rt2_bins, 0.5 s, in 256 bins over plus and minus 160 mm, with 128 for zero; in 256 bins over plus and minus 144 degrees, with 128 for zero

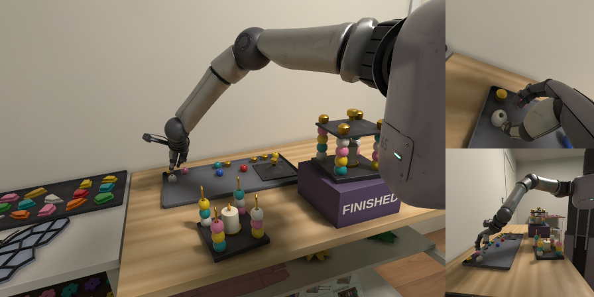R 609 -421 881, 33 1 -94, 3 -100 0, 34, tips 12 16 104, 20 63 106, 5 63 105, -8 34 55. Base. Camera 255 316 1239, 22 -91 -36, -98 -20 -9

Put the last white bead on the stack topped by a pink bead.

0 131 128 123 128 128 128 145 128 128 128 128 128 128 128 128 128 128 128 128 128 128 128
